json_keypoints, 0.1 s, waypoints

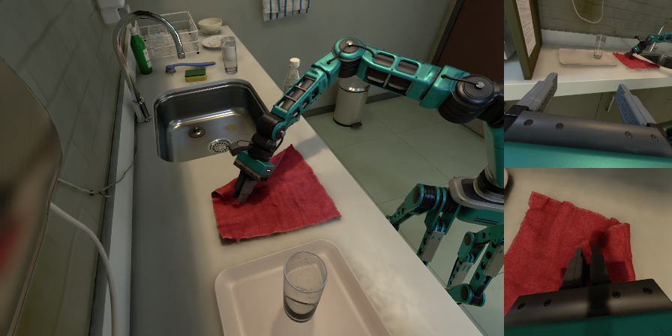R 303 -731 20, 52 -31 -80, -47 -88 3, 13. L 431 116 179, 30 -95 -11, -95 -30 -5, 94. Camera 748 -523 592, -68 -25 -69, -30 95 -5
{"right": {"points": [241.0, -694.2, 115.5, 311.2, -716.2, 19.3, 295.7, -745.4, 20.3]}, "left": {"points": [394.8, 229.2, 192.9, 376.4, 98.6, 176.8, 485.1, 132.4, 182.1]}}

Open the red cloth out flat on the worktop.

{"right": {"points": [241.5, -694.2, 112.4, 311.0, -716.2, 16.0, 296.9, -742.8, 16.6]}, "left": {"points": [395.1, 228.6, 193.0, 376.7, 98.1, 176.9, 485.4, 131.8, 182.1]}}
